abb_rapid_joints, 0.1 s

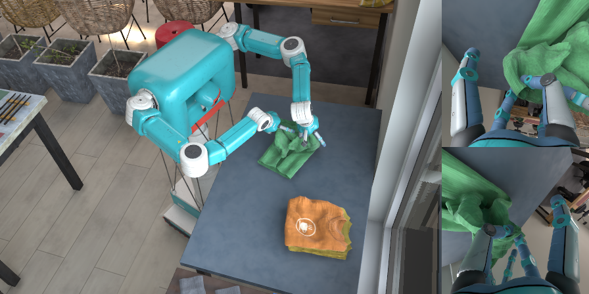R joints 83 29 -74 97 97 -47 -12, 397 109 146, -9 68 -73, 3 73 68, 0, tips 0 -12 121, 76 0 122, 0 1 125, -75 0 122. L joints 96 26 -89 65 -90 102 -54, 533 153 138, -3 44 -90, -36 -84 -40, 1, tips 0 20 120, 76 0 122, 0 5 121, -83 0 119. Torso joints 412. Base. Camera 1098 -880 1369, -49 46 -74, 77 63 -12
T_ROB_R: MoveAbsJ [82.5,28.5,-73.6,97.0,97.0,-46.6,-11.8], vmax, fine, tool0;
T_ROB_R: g_MoveTo 0.0;
T_ROB_R: Set_thumb [0.0,-11.8,121.0];
T_ROB_R: Set_index [75.5,0.0,122.0];
T_ROB_R: Set_middle [0.0,0.9,124.7];
T_ROB_R: Set_ring [-74.9,0.0,121.7];
T_ROB_L: MoveAbsJ [96.3,25.7,-88.6,65.3,-90.1,102.2,-53.5], vmax, fine, tool0;
T_ROB_L: g_MoveTo 0.8;
T_ROB_L: Set_thumb [0.0,19.5,120.4];
T_ROB_L: Set_index [75.5,0.0,121.9];
T_ROB_L: Set_middle [0.0,5.4,120.8];
T_ROB_L: Set_ring [-83.1,0.0,118.8];
Set_torso [412.2];
Set_base [0.0,0.0,0.0];

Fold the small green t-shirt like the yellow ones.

T_ROB_R: MoveAbsJ [80.6,31.6,-73.8,100.5,96.7,-45.2,-12.1], vmax, fine, tool0;
T_ROB_R: Set_thumb [0.0,15.2,100.1];
T_ROB_R: Set_index [75.4,0.0,122.1];
T_ROB_R: Set_middle [0.0,-40.4,77.7];
T_ROB_R: Set_ring [-74.6,0.0,121.9];
T_ROB_L: MoveAbsJ [96.3,22.7,-89.2,64.1,-90.2,103.0,-52.0], vmax, fine, tool0;
T_ROB_L: g_MoveTo 0.0;
T_ROB_L: Set_thumb [0.0,-6.1,103.5];
T_ROB_L: Set_index [75.4,0.0,121.4];
T_ROB_L: Set_middle [0.0,38.5,81.5];
T_ROB_L: Set_ring [-84.6,0.0,117.1];
